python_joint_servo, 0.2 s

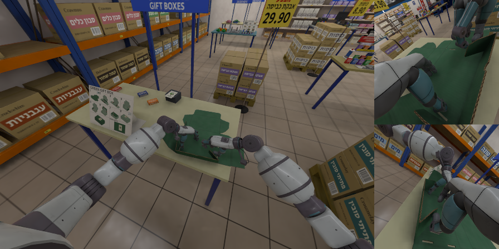R joints 35 38 -33 106 80 -52 -46, 603 -63 853, 14 35 -93, 30 88 37, 23, tips 24 28 133, 25 89 135, 9 54 93. L joints 44 30 -38 96 53 -63 -9, 679 67 804, -7 -12 -99, -70 71 -4, 100, tips 22 3 153, 30 -118 155, 6 -117 155. Torso joints 522. Base. Head 8 45. Camera 161 11 1499, 70 10 -71, 14 -99 0
right.servo_j([0.611, 0.657, -0.571, 1.850, 1.391, -0.909, -0.806])
right.gripper.move(0.023)
right.move_thumb(0.024, 0.028, 0.133)
right.move_index(0.025, 0.089, 0.135)
right.move_middle(0.009, 0.054, 0.093)
left.servo_j([0.768, 0.518, -0.655, 1.671, 0.930, -1.091, -0.162])
left.gripper.move(0.100)
left.move_thumb(0.022, 0.003, 0.153)
left.move_index(0.030, -0.118, 0.155)
left.move_middle(0.006, -0.117, 0.155)
torso.move(0.522)
base.move(0.000, 0.000, 0.000)
head.move(0.140, 0.785)

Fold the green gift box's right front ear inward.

right.servo_j([0.657, 0.626, -0.617, 1.810, 1.482, -0.998, -0.935])
left.servo_j([0.773, 0.511, -0.662, 1.644, 0.933, -1.104, -0.161])
left.gripper.move(0.105)
left.move_thumb(0.023, 0.005, 0.153)
left.move_index(0.030, -0.118, 0.154)
left.move_middle(0.004, -0.122, 0.156)
torso.move(0.521)
